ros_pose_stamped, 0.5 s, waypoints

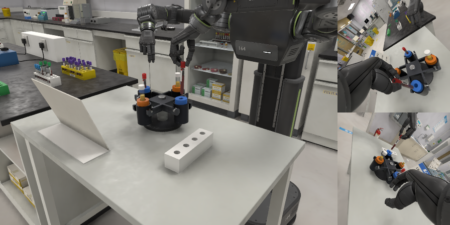R 433 -301 992, 0 1 -100, 62 78 1, 28, tips 13 19 105, 20 60 106, 5 59 106, -8 34 55, -18 32 50. L 538 -1 1046, 0 0 -100, -50 87 0, 10, tips 13 -25 105, 20 -47 105, 5 -49 105, -8 -34 51, -18 -34 46. Base. Camera 1102 586 1241, -59 -69 -41, -75 66 -1
right_pose: {position: {x: 0.4329, y: -0.3011, z: 0.9918}, orientation: {x: 0.330, y: 0.944, z: 0.003, w: 0.001}}
right_gripper: {position: 0.0279}
right_thumb: {thumb_x: 0.0127, thumb_y: 0.0190, thumb_z: 0.1048}
right_index: {index_x: 0.0201, index_y: 0.0597, index_z: 0.1059}
right_middle: {middle_x: 0.0053, middle_y: 0.0592, middle_z: 0.1056}
right_ring: {ring_x: -0.0085, ring_y: 0.0338, ring_z: 0.0551}
right_little: {little_x: -0.0177, little_y: 0.0323, little_z: 0.0496}
left_pose: {position: {x: 0.5381, y: -0.0006, z: 1.0457}, orientation: {x: -0.258, y: 0.966, z: 0.001, w: 0.000}}
left_gripper: {position: 0.0097}
left_thumb: {thumb_x: 0.0125, thumb_y: -0.0255, thumb_z: 0.1051}
left_index: {index_x: 0.0205, index_y: -0.0469, index_z: 0.1054}
left_middle: {middle_x: 0.0052, middle_y: -0.0486, middle_z: 0.1052}
left_ring: {ring_x: -0.0082, ring_y: -0.0342, ring_z: 0.0513}
left_little: {little_x: -0.0181, little_y: -0.0339, little_z: 0.0464}
base: {forward: 0.0000, left: 0.0000, turn_left: 0.000}

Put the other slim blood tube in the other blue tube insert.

right_pose: {position: {x: 0.4331, y: -0.3007, z: 0.9919}, orientation: {x: 0.330, y: 0.944, z: 0.003, w: 0.001}}
right_gripper: {position: 0.0282}
right_thumb: {thumb_x: 0.0129, thumb_y: 0.0185, thumb_z: 0.1048}
right_index: {index_x: 0.0201, index_y: 0.0603, index_z: 0.1059}
right_middle: {middle_x: 0.0052, middle_y: 0.0593, middle_z: 0.1055}
right_ring: {ring_x: -0.0086, ring_y: 0.0336, ring_z: 0.0545}
right_little: {little_x: -0.0178, little_y: 0.0325, little_z: 0.0491}
left_pose: {position: {x: 0.5303, y: -0.0151, z: 1.0409}, orientation: {x: -0.258, y: 0.966, z: -0.002, w: -0.001}}
left_gripper: {position: 0.0000}
left_thumb: {thumb_x: 0.0126, thumb_y: -0.0307, thumb_z: 0.1040}
left_index: {index_x: 0.0195, index_y: -0.0444, index_z: 0.1046}
left_middle: {middle_x: 0.0051, middle_y: -0.0460, middle_z: 0.1041}
left_ring: {ring_x: -0.0083, ring_y: -0.0339, ring_z: 0.0518}
left_little: {little_x: -0.0178, little_y: -0.0334, little_z: 0.0469}
base: {forward: 0.0000, left: -0.0001, turn_left: 0.000}
